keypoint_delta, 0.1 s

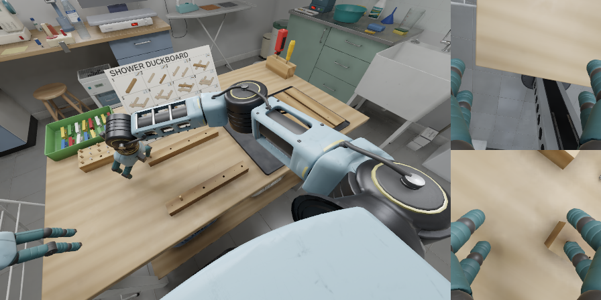R -325 491 322, -34 92 19, 40 -5 91, 77, tips 19 -47 131, 19 47 131, -19 49 129, -19 -47 131. L -378 396 17, 0 100 0, 72 0 69, 112, tips 19 66 131, 19 -66 131, -19 -66 131, -19 66 131. Base. Head -32 53. Camera 550, 0 79 61, 100 0 0

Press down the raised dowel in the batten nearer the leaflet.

R501519507495495486498503495t500500501i500500500m500497503r500500500 L499500502500501500500500500 B500500500
